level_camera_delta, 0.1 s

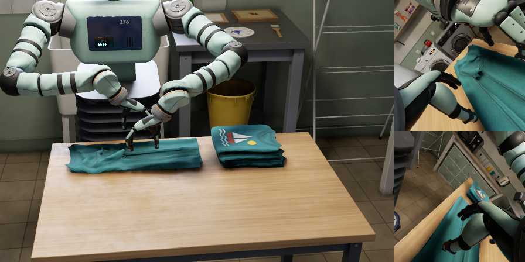R -185 861 1692, 0 100 0, 99 0 12, 61, tips 13 3 105, 18 77 106, 4 77 105. L -148 861 1561, -1 100 -1, 99 1 16, 65, tips 13 -1 105, 18 -78 106, 4 -78 105. Base. Camera 941, 1 46 89, 100 -2 0

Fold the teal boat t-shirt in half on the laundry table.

R534497503500500501499t500504500i500510499m500495500 L532499508501501500489t500493500i500503500m500505500 B500500500
